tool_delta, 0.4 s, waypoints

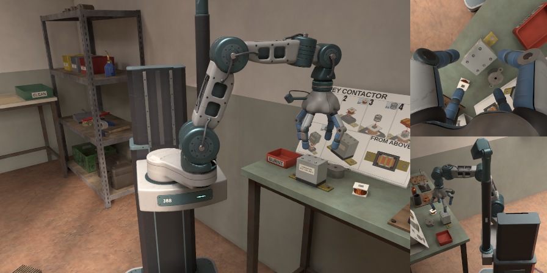R 349 343 967, 0 100 0, 78 0 62, 100, tips 0 -60 157, 59 0 158, 0 59 158, -59 0 157. Base. Camera 496, -1 32 95, 100 2 0

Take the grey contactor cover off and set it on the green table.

R507494550500500498482t500509499i487500499m500487499r512500499 B500500500
